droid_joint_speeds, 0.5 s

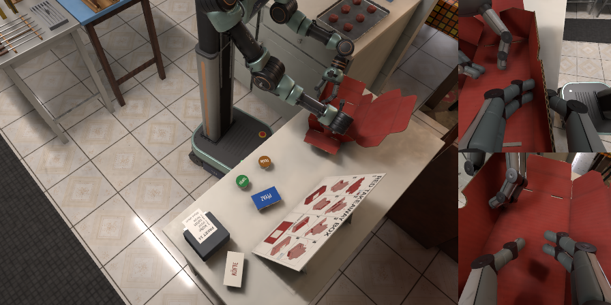R joints 30 -9 47 33 -84 -24, 516 -2 862, -14 64 -75, 93 35 12, 28, tips 0 -24 145, 12 23 147, -12 20 145. L joints -1 -3 87 43 -82 -9, 423 52 864, 8 -71 -70, -99 2 -13, 0, tips 0 8 143, 12 -7 144, -12 -8 145. Torso joints 852. Base. Camera 587 -953 2024, -27 41 -87, 83 56 1

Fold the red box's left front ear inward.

[0.00, 0.00, 0.00, 0.00, 0.00, 0.00, 0.73, 0.000, 0.000, 0.000, 0.000, 0.000, 0.000, 0.000, 0.008, 0.003, 0.00, 0.00, 0.03, 0.00, -0.02, 0.02, 0.80, 0.000, 0.037, 0.008, 0.000, -0.034, 0.007, 0.000, -0.035, 0.005, 0.000, 0.000, 0.000, 0.000]
